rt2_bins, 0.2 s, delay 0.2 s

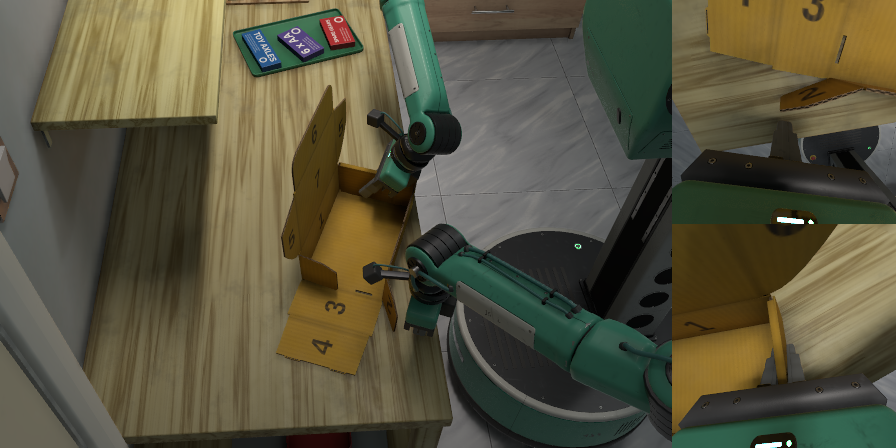R 545 3 26, 50 -20 -84, -37 -93 -1, 9. L 491 319 26, 2 -2 -100, -38 -93 1, 0. Base. Camera 686 908 1048, -5 -63 -78, -100 8 0

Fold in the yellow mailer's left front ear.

0 128 128 128 128 128 128 239 145 125 128 129 130 128 255 128 128 128
